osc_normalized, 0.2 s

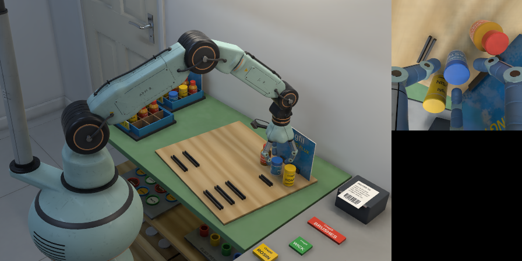R 470 -413 76, 0 -1 -100, 89 -45 1, 54, tips 0 -35 147, 30 18 147, -30 17 147. Base. Camera -823 -794 1064, 73 40 -55, 48 -88 0

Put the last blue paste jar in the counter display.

[0.000, -0.002, -0.057, 0.000, 0.000, 0.000, 0.24, 0.000, 0.000, 0.000, 0.000, 0.000, 0.000, 0.000, 0.000, 0.000, 0.000, 0.000, 0.000]
